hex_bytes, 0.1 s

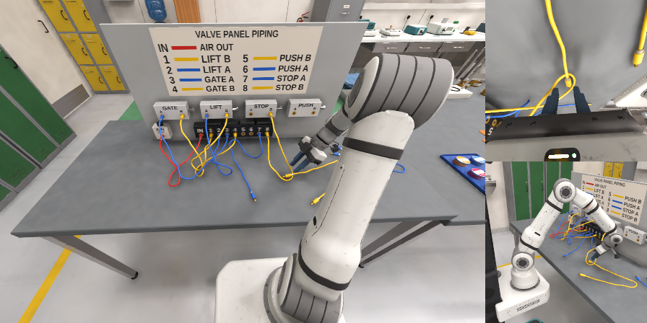R 220 537 493, -52 85 -12, 24 0 -97, 29. Base. Head -3 46. Camera 597, 0 72 70, 100 0 0

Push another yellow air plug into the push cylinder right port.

7DE8098397E681C7ECD4E800800800800800
